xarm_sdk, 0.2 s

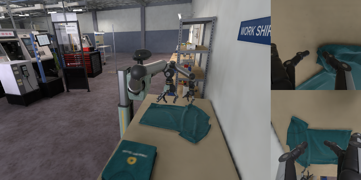R 367 -248 308, 8 1 -100, -100 1 -8, 45, tips 0 -32 145, 23 98 133, 0 30 147, -23 103 129. L 568 352 47, 0 -1 -100, 62 -79 1, 36, tips 0 28 145, 23 -102 129, 0 -26 147, -23 -102 130. Base. Camera 425 -1321 822, -29 89 -36, 95 29 -3
right.set_servo_cartesian([367.1, -248.4, 307.7, -175.7, 0.3, -90.4])
right.set_gripper_position(303)
right.move_thumb(0.0, -32.5, 145.4)
right.move_index(23.0, 98.0, 133.2)
right.move_middle(0.0, 30.3, 146.9)
right.move_ring(-23.0, 102.7, 128.8)
left.set_servo_cartesian([567.6, 351.8, 46.9, 179.7, 0.3, 38.0])
left.set_gripper_position(244)
left.move_thumb(0.0, 27.8, 145.3)
left.move_index(23.0, -102.3, 129.3)
left.move_middle(0.0, -26.1, 147.0)
left.move_ring(-23.0, -101.8, 130.0)
base.move(0.0, 0.0, 0.0)

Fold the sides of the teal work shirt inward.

right.set_servo_cartesian([367.2, -248.5, 307.6, -175.7, 0.3, -90.4])
right.set_gripper_position(302)
right.move_thumb(0.0, -32.7, 145.4)
right.move_index(23.0, 102.7, 128.6)
right.move_middle(0.0, 29.6, 146.8)
right.move_ring(-23.0, 102.8, 128.7)
left.set_servo_cartesian([564.8, 355.5, 62.1, 179.8, 0.4, 38.0])
left.set_gripper_position(241)
left.move_thumb(0.0, 27.7, 145.4)
left.move_index(23.0, -102.4, 129.2)
left.move_middle(0.0, -26.1, 147.1)
left.move_ring(-23.0, -103.0, 129.2)
base.move(-0.1, 0.0, 0.0)
